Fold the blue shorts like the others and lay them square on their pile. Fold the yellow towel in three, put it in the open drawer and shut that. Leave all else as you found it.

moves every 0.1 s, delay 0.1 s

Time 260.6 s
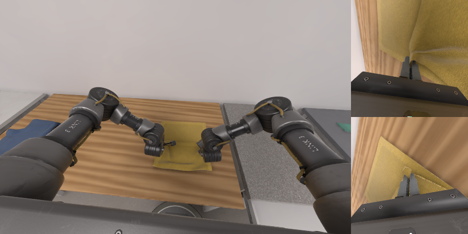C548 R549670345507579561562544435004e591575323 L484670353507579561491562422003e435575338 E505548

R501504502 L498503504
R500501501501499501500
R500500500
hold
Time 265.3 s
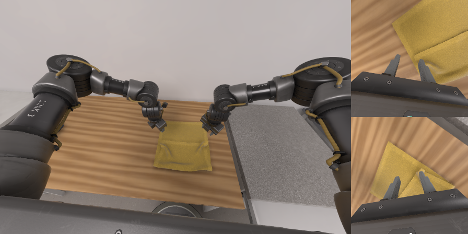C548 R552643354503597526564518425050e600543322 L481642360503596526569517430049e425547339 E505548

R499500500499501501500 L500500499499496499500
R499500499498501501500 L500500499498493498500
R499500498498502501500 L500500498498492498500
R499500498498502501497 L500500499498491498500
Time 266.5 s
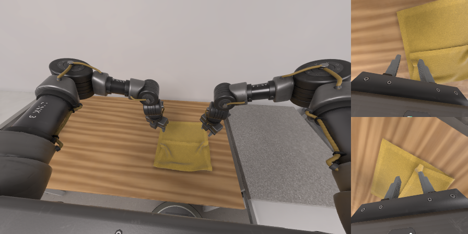C548 R551643353500598518557515419047e600544322 L482643359503598518590505456046e425550339 E505548

R496502497497504502500 L503502497496485497500
R496503497497504502500 L503503497496484497500e500502501
R495503497497504503500 L503504496496484497500
R495504497497505503500 L504504496496483497497
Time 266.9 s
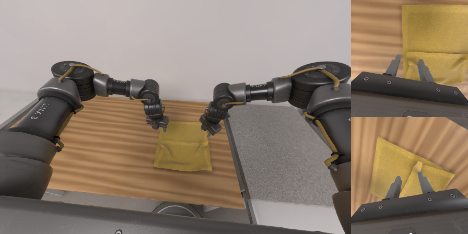C548 R549645351498599514553513416044e600546322 L483645357504599514597500475046e425552339 E505548

R495505496497506503500 L504504495496482497500
R495505496497506503497 L505504496496481497500
R494505496497506503500 L505506495495481496500
R494505496497506503500 L506507495495480496497
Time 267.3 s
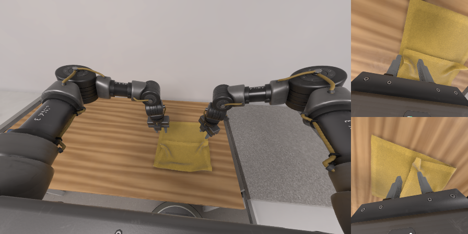C548 R547647350495599511545512412041e600549323 L485647356505599509600495499043e426555339 E505548

R493506496497506503500 L506506495495480497500
R493507496497507503500 L506507495496479497500
R493508496497508503500 L507507495496479497500
R493508496497508503496 L508508495496479497500
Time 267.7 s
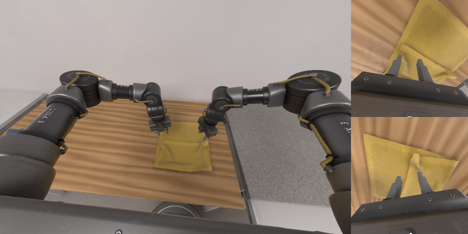C548 R545649349492599507537510408041e600552323 L487649354508600505596491526040e426559339 E505548

R492508495497507503500 L508508494495479497500
R492508496497507503500 L508509494496480497496
R493509496498508502500 L508509495496480497500
R493509496498508502500 L508509495496480497495
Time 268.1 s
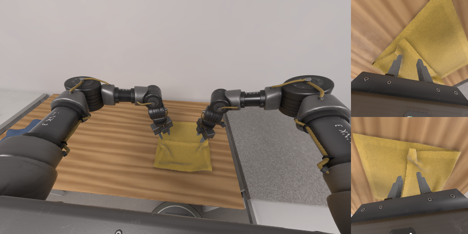C548 R542652347489599504527507404037e599555323 L490653352511599501585490552036e427564339 E505548

R493509496498508503500 L508509495496480497500
R493509496498507503496e499506500 L507509494496481498500
R493510496498507502500e498507500 L507509495496482498500e502509499
R493509497498507502500 L507508495496483498500
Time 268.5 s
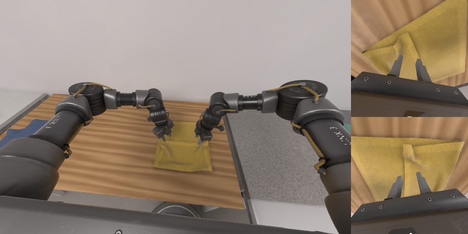C548 R539656346486599503517505402037e599559323 L493656350514599499568491573035e427569338 E505548

R493508497498507502500 L507508496497483498500
R494508497498506502500 L506509496497484498497
R494508496498506502500 L506509496497485499500
R494509497499506502500 L506509496497487499500
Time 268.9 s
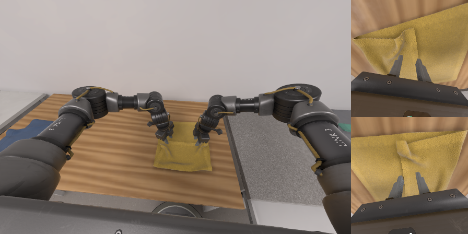C548 R536659345484599502508503400033e598562323 L495659348517599498550493586034e427572338 E505548

R494509497499506502500 L507509496497487499500
R495511497499506502497 L506511496498488498500
R495512498499505501500 L506512497498489499500
R495513498499505501500 L505513496498489499500
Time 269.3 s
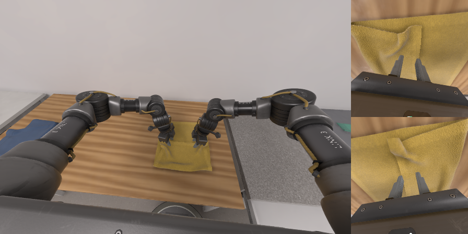C548 R534663344481598502500502400033e598566322 L498663347519598498535496594032e428576337 E505548

R494513498499505501500 L506513497498490499500
R495513498500505501500 L506513496498491499500
R495513498500505501500 L506513497498491499500
R496512498500505501500 L506512497498491499500
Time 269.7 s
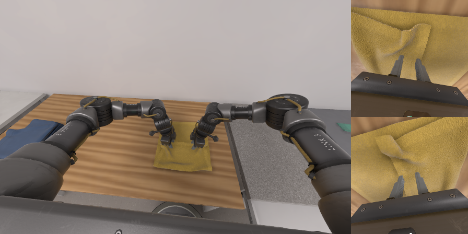C548 R532668343480598502494501400030e596571322 L500668346520598497522498598032e430581335 E505548

R496511498499504501500 L505512497499491500500
R497509498499503501500 L504508498499494500500
L502505498
L501501500500499500500
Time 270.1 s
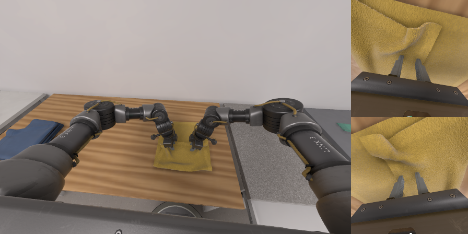C548 R531672342479598502489500401030e596575321 L502672345521598497512500599032e431585334 E505548

L500500500500499500497
L500499500500500500508
hold
hold
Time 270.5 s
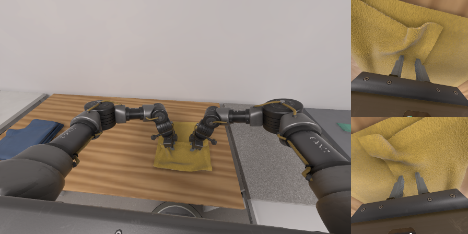C548 R531672342479598502488500401030e596575321 L502672345521598497511500599030e431586334 E505548

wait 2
R504500500 L496500500
R509500500 L491500501
R513501500 L487501502
R514500500 L486500503
